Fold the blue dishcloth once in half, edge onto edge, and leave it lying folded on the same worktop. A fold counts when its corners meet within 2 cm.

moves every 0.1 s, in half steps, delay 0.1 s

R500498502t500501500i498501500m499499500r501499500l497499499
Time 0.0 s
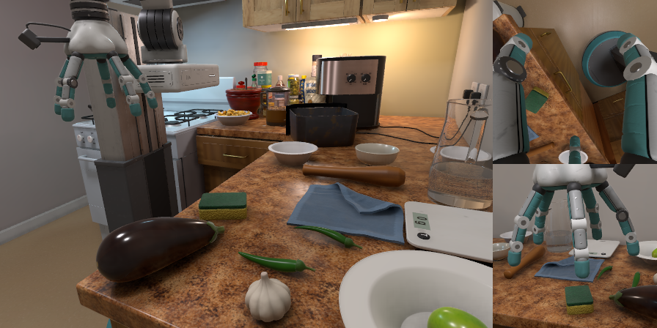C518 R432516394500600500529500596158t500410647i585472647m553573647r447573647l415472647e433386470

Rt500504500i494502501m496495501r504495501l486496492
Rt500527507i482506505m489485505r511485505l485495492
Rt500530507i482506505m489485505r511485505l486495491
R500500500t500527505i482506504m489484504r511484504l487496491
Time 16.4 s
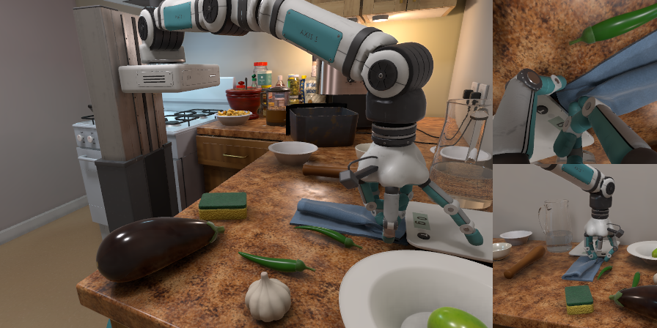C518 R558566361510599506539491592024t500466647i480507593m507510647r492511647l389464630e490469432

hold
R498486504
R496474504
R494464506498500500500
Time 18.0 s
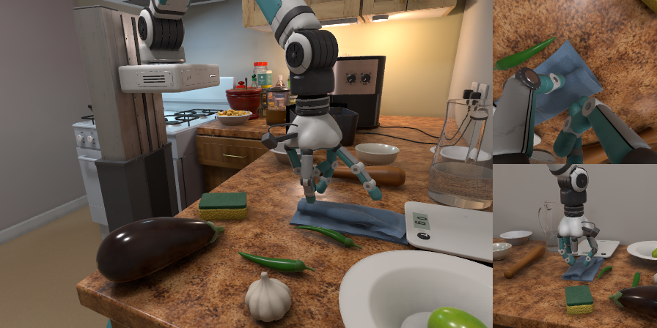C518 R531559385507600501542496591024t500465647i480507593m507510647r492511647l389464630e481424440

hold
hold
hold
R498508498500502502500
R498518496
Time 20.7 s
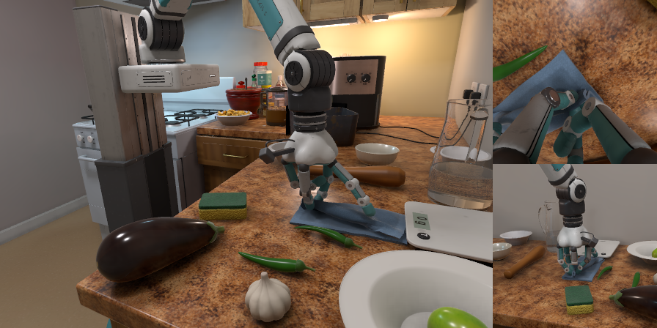C518 R530564384504600496542503591008t500494645i480507593m507513648r492513648l389464630e484427440

R508466501473492512500
R508466501471492512500
R506472498475492510500
R503478492479492507500
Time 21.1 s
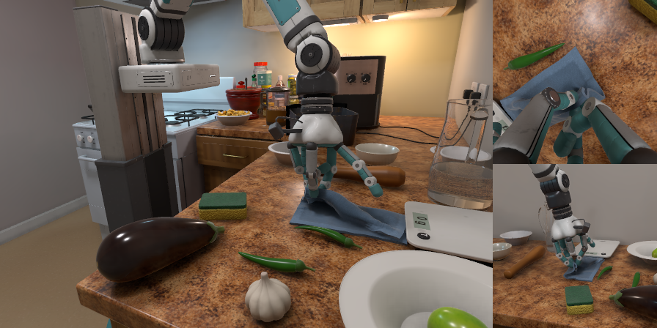C518 R532558383496597476535524590008t500494645i480507593m507513648r492513648l389464630e486421447

R497488492486494505500
R496492494492498503500
hold
hold
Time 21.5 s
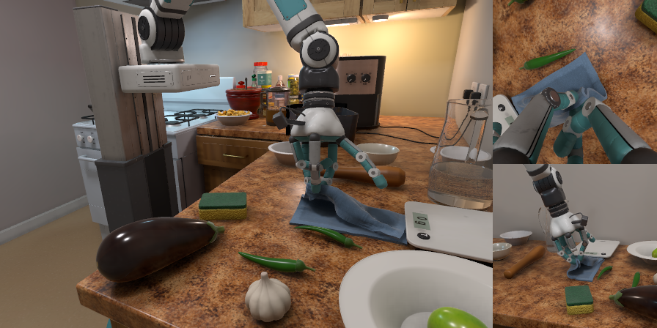C518 R532556382494595469533531589008t500494645i480507593m507513648r492513648l389464630e487420449

hold
R490500495494500502500
R485502489490500503500
R481504485488500503500
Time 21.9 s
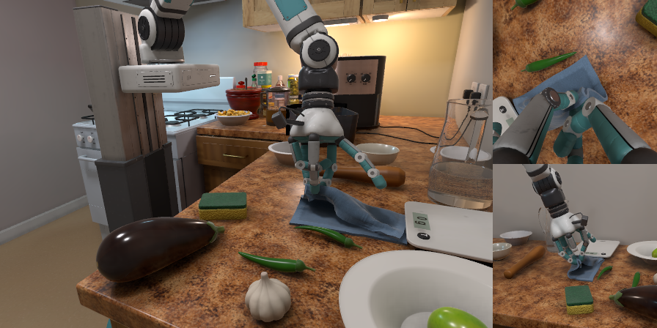C518 R530556380493594465532535588008t500494645i480507593m507513648r492513648l389464630e487420449

R477506482488500505500
R477512480490502505500
R479516482492504503500
R483520487498504500500
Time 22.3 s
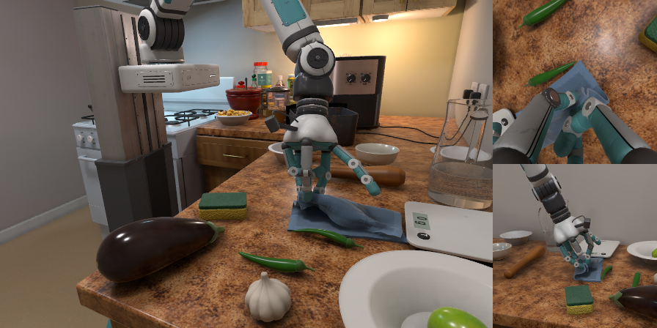C518 R526559376490590459532543585008t500494645i480507593m507513648r492513648l389464630e487423447

R486522493504504496500
R492518501515504493500
R497514508523504492500
R501510512529502488500
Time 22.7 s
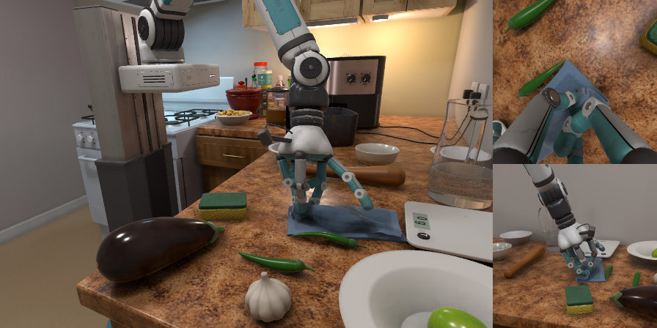C518 R524564376492594468536532587008t500495645i480507593m507513648r492513648l389464630e486425443

R503508514531500486500
R501504510531500486500
R502504506529500488500
R500504502523500490500
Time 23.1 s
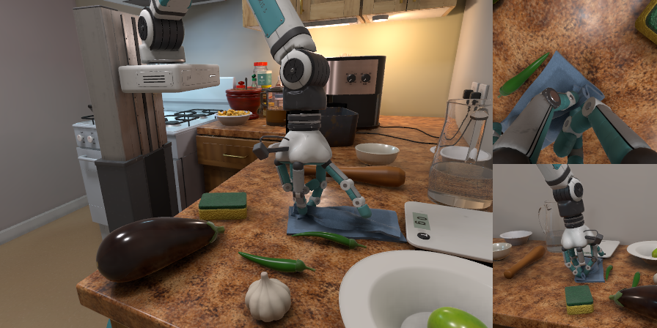C518 R525566378501600490539508592008t500495645i480507593m507514648r492513648l389464630e482428438

R500502502517500493500
R500500502508500497500
R498500502502500498500
hold
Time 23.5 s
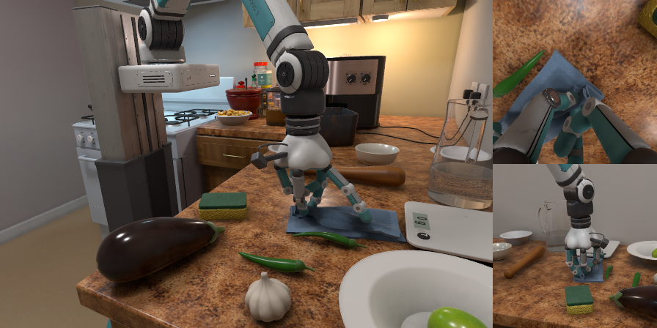C518 R526566378505600498539500592008t500495644i480507593m507514648r492513648l389464630e481430436

hold
Rt500491502
Rt500490500
Rt500490500
Rt500490498
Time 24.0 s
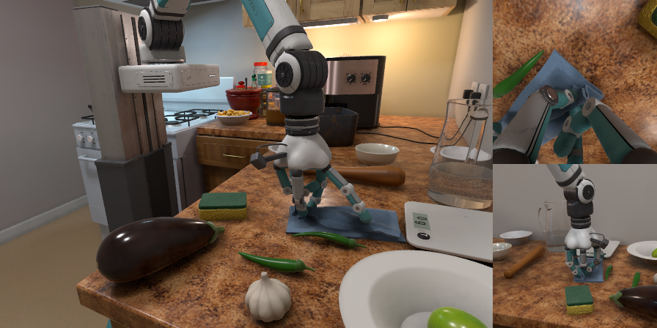C518 R526566378505600498539500592010t500488645i480507593m507511647r492511647l389464630e481429436

Rt500486501
Rt500484502
Rt500481503
R500498502t500485502
